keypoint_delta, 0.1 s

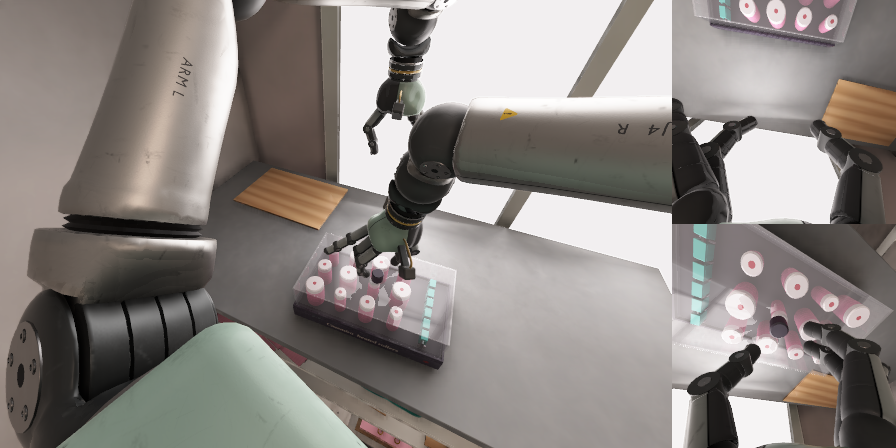R 86 424 334, -13 98 16, -98 -11 -14, 48, tips 0 -36 145, 23 30 146, 0 29 147, -23 101 130. L 124 288 535, 0 100 0, -95 0 31, 60, tips 0 39 145, 23 -102 129, 0 -38 147, -23 -103 129. Base. Head 40 44. Camera 589, 0 69 72, 100 0 0

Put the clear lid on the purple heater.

R496456485512501503487498499t500494500i500510500m500510500r500501500 L500500499495499502504499500t500500500i500500500m500500500r500500500 B500500500
